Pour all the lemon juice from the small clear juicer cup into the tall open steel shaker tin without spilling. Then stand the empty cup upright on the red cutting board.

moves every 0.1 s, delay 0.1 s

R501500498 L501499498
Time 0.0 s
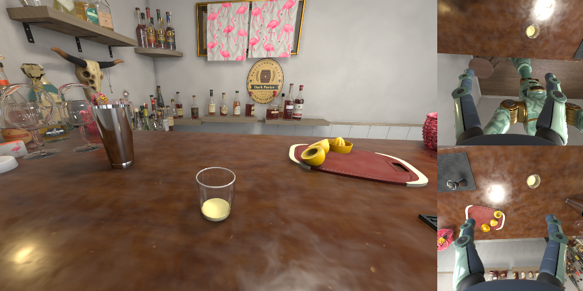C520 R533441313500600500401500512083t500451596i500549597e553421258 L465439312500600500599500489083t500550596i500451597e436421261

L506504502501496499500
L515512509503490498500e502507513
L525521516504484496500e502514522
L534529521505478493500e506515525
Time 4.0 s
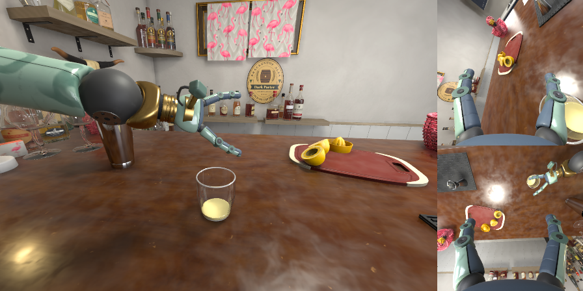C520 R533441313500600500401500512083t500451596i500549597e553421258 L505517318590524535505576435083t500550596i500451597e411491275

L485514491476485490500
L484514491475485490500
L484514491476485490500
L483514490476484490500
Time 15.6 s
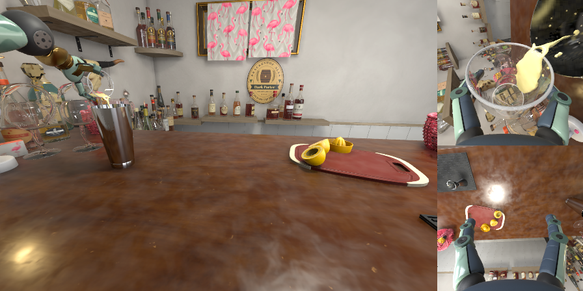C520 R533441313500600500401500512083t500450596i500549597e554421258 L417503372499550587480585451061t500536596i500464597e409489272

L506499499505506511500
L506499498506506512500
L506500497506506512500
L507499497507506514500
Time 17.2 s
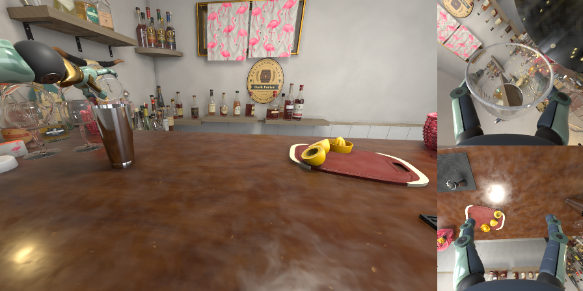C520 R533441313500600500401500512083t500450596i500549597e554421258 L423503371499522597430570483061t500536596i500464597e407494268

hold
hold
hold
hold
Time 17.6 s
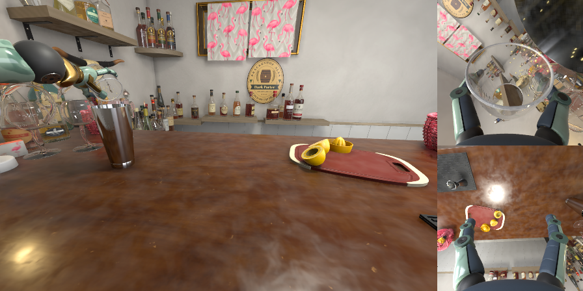C520 R533441313500600500401500512083t500450596i500549597e554421258 L423503371499522597430570483061t500536596i500464597e407494268

hold
hold
hold
hold
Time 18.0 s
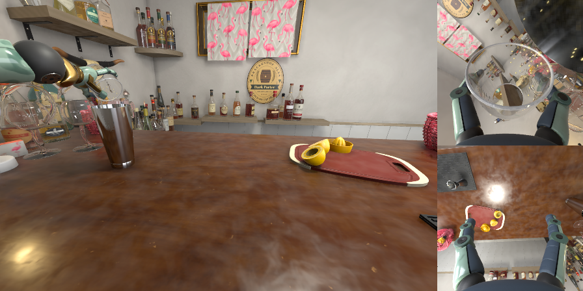C520 R533441313500600500401500512083t500450596i500549597e554421258 L423503371499522597430570483061t500536596i500464597e407494268

hold
hold
hold
hold
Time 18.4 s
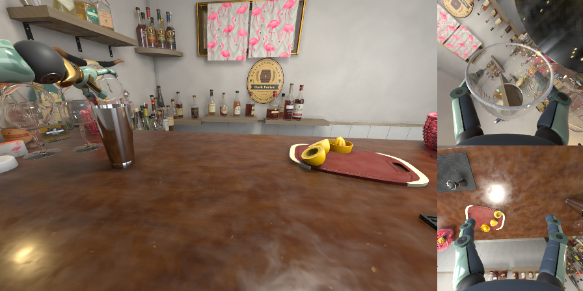C520 R533441313500600500401500512083t500451596i500549597e554421258 L423503371499522597430570483061t500536596i500464597e407494268

hold
hold
hold
hold
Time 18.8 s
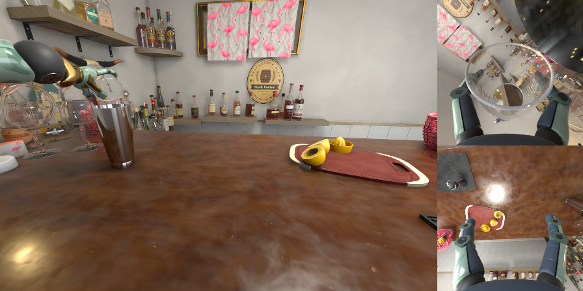C520 R533441313500600500401500512083t500451596i500549597e554421258 L423503371499522597430570483061t500536596i500464597e407494268

hold
hold
hold
hold
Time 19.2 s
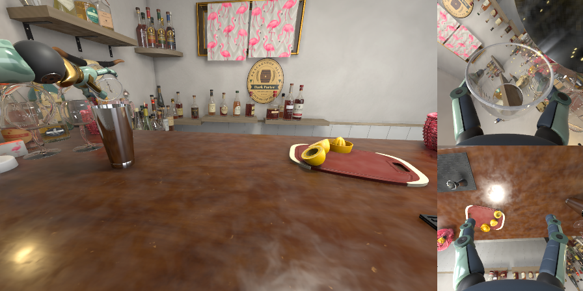C520 R533441313500600500401500512083t500451596i500549597e554421258 L423503371499522597430570483061t500536596i500464597e407494268

hold
hold
hold
hold
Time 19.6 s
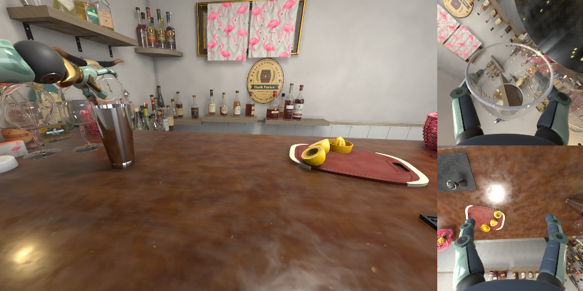C520 R533441313500600500401500512083t500450596i500549597e554421258 L423503371499522597430570483061t500536596i500464597e407494268

hold
hold
R503503501504502503500 L499499499496498495500
R504507505507503506500e518504500 L496500500492497488500
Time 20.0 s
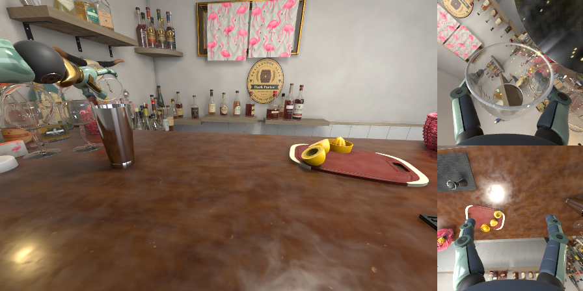C520 R533441313500600501401499512083t500450596i500549597e554421258 L423503372499523597431570482061t500536596i500464597e407494268

R507512509510505508500e526509502 L494499501489494482500
R509516513512507510500e531513502 L492499501486492477500
R510518515514509512500e534516501 L491499500486490475500
R510519516515510513500e534518500 L491498499487488474500
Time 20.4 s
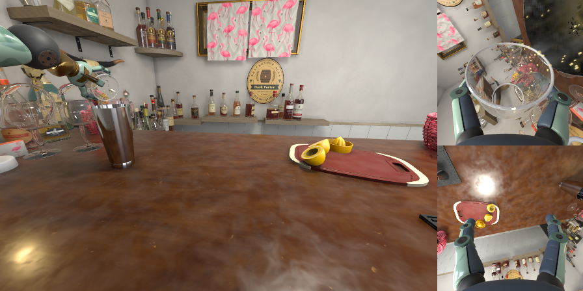C520 R536448320485597520404480521083t500450596i500549597e569426257 L418503373499543590462584460061t500536596i500464597e408490271

R511520516514511514500 L492498497489486474500
R511522515514512514500 L492499495491485475500
R511523514513513514500 L494499494494484474500
R511523513512513514500 L498498493497483474500
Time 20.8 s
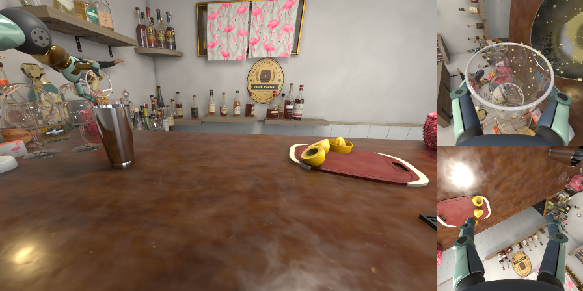C520 R539458328471585543416455531083t500450596i500549597e582433255 L415504371499555584508583445061t500536596i500464597e409489272

R511523512510514515500 L507497493501484473500
R511524511509514516500 L516495492505486473500
R511524510508515516500 L526495489507488472500
R510524509506515516500e515520500 L535495486508491471500
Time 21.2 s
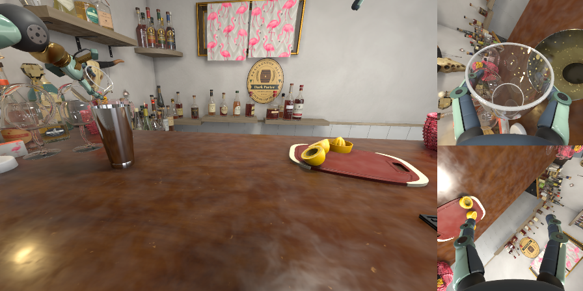C520 R544468335464570561437433540083t500450596i500549597e590440252 L421502368503550587552573456061t500536596i500464597e407492270

R509525507505514517500e516525502 L545495484508496471500
R509525506504514518500e514525501 L553496482506500471500
R507525504502514519500e511521501 L558497480503503473500e505515499
R506525502501513519500e509521501 L559499479500505476500e509516503
